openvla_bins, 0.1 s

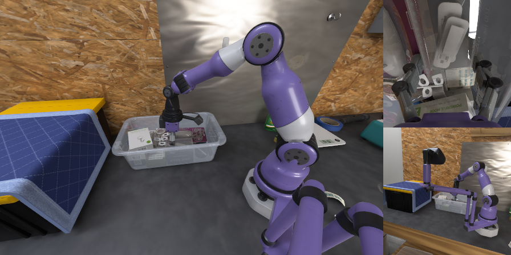R -72 66 522, -7 84 54, 8 54 -84, 62. Camera 424, 0 -82 -57

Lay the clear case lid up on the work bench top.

128 128 128 128 128 128 149
